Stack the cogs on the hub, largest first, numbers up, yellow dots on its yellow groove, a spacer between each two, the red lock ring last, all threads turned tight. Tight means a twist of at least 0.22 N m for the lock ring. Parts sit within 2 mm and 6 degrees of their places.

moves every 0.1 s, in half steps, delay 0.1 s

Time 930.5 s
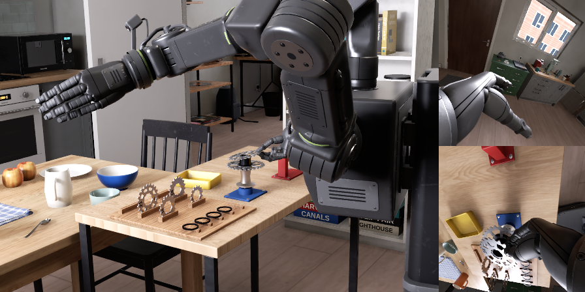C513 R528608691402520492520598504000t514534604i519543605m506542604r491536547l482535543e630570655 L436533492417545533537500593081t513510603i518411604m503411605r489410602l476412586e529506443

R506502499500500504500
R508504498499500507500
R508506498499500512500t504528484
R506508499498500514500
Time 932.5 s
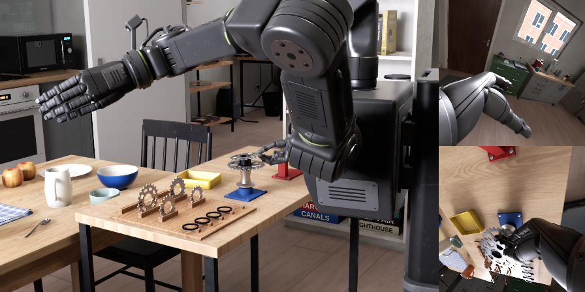C513 R529610692401510492510599503000t514532604i519545605m507544605r491536547l482535543e633573653 L436533492417545533537500593081t513510603i518411604m503411605r489410602l476412586e529506443

R529492499i499502500m500502500
R530488501503498501500t499497500i500504500m500506500r500500503l500499501e517518480
R526486502514490502500t499496500i500504500m499506500r500499504l500498504e515518481
R518484504529480503500t499497500r500498506l500499503
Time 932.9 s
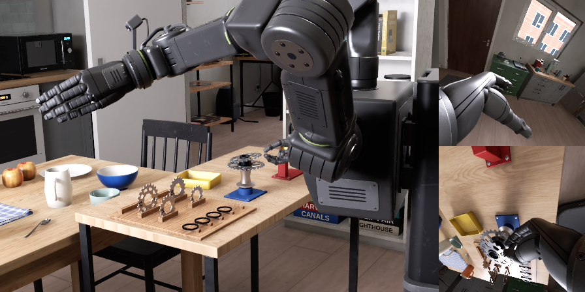C513 R534609692401510492510599504004t514530604i519548605m507547605r491536548l482535543e635574650 L436533492417544533537500593081t513510603i518411604m503411605r489410602l476412586e529506443

R508486503546470506500t499494501i501506501m499506501r500499503l501499505
R499486503556464507500t500496500i501504500m500503500r500500503
R495486503560460507500t500492500i500508500m500508500r500500502l501500503
R493486504560460507500t500488500i500512500m500511500
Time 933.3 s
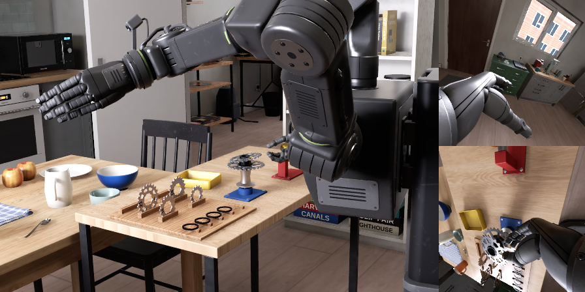C513 R535606692403511476504595531017t513524604i520554605m506554605r491535553l482533548e637577648 L436533492417544533537500593081t513510603i518411604m503411605r489410602l476412586e529506443

R492486502562458506500t500486500i500514500m500514500l500500501e495520498
R494486501563458508500t500489500r500499501e495520498
R494486501563458508500e493520499
R494484501563460508500i500502500e494512501
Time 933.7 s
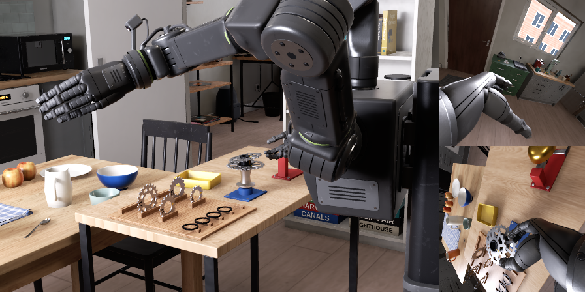C513 R534605692410519461491580559044t513512604i520568605m506568605r491534555l482533549e636579648 L436533492417545533537500593081t513510603i518411604m503411605r489410602l476412586e529506443

R491484500563460508500e490514503
R493484499562458506500e490516503
R493484499562458506500e487518505
R493484499562458506500
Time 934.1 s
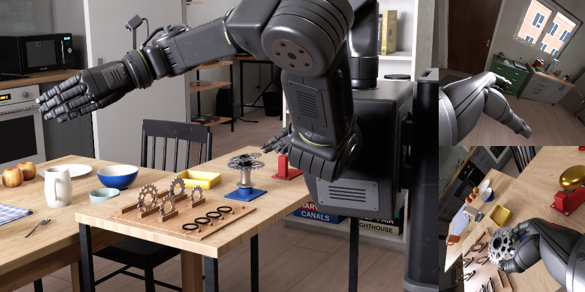C513 R533603692422534448467549581048t513509604i520569605m506569605r491534555l482533550e634583649 L436533492417545533537500593081t513510603i518411604m503411605r489410602l476412586e529506443

R492484497563458508500
R492484497563458508500
R489486497562458506500
R487486496560456503500
